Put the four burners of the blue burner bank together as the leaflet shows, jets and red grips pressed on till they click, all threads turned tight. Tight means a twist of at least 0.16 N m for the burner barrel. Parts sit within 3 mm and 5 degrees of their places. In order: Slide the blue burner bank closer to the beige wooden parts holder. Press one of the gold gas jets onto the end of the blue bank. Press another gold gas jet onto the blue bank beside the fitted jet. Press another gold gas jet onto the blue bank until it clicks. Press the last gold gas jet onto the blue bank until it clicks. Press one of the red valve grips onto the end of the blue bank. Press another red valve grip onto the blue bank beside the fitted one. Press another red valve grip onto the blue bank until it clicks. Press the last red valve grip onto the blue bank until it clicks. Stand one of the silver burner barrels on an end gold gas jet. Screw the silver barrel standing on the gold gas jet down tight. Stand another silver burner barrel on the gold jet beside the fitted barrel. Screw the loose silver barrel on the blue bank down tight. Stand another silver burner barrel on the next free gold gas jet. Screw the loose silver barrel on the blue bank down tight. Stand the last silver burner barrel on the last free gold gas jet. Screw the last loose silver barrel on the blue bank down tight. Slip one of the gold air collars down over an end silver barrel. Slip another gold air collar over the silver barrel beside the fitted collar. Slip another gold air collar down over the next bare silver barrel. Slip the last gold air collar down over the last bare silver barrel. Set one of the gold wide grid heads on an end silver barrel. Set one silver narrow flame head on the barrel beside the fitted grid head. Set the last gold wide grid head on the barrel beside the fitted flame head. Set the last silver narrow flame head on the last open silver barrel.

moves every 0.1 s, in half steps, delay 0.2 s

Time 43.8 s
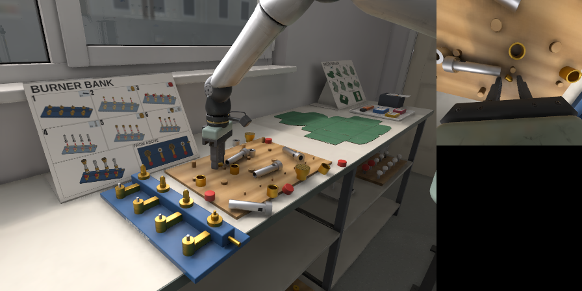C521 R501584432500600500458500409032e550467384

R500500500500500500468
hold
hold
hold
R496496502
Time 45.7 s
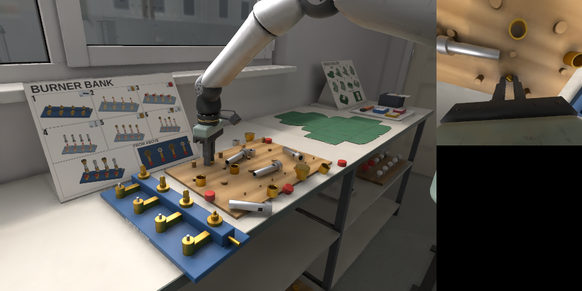C521 R494584435500600500458500409032e549473386

R500492500500504500500
R500480500500510500500
R499476498501528502500
R497478499501552502500
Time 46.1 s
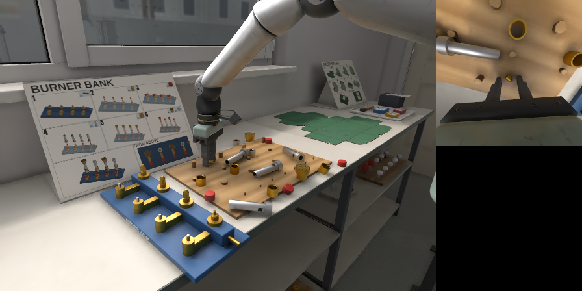C521 R494583435500600500456500410032e549472385

R498484501501566502500
R499488498502572504500
R502492499504576503500
R500492500503578501500
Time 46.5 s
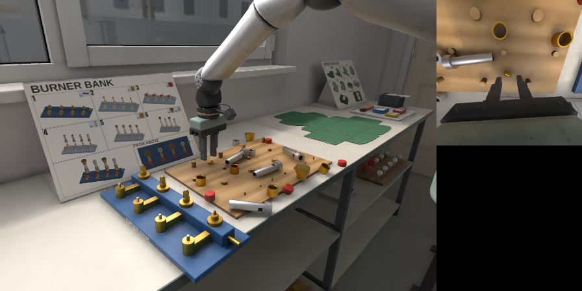C521 R494579435499600501424500435032e548469381

R500496500503576501500
R500496500504576500500
R499496498504576498500
R499496498502576499500
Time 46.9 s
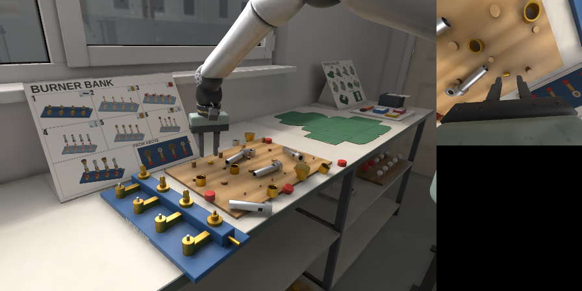C521 R494577435499600504401500489032e545470375

R502498499504576500500
R502498499504576498500
R499498498504578498493
R500498500504576498500
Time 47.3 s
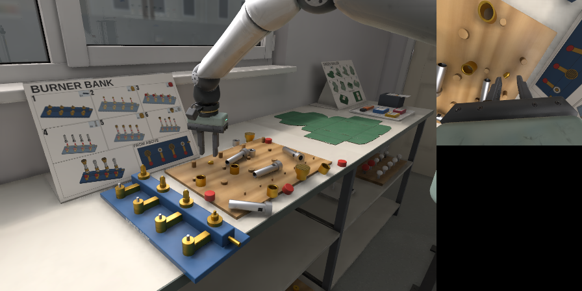C521 R494576435503600506411500546032e542474370

R501498497502570499500
R502500499501560497500
R502504499501544497500
R499506498502526499500
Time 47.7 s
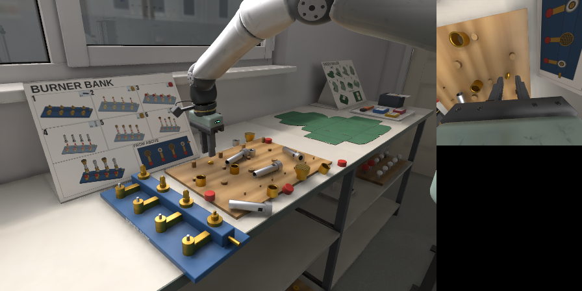C521 R494576434508600505449500586025e540479368

R502506499500512500500
hold
hold
hold
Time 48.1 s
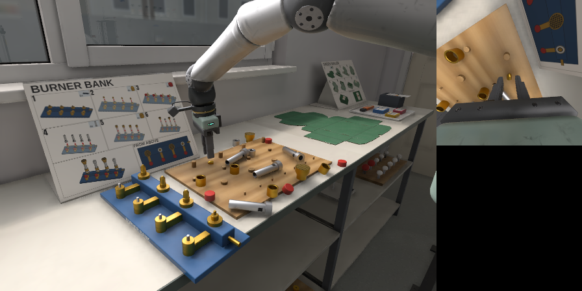C521 R494577434510599503465500594025e539480368

hold
hold
R498510501500510500500
R498520501500518500500
R500526500500516500500
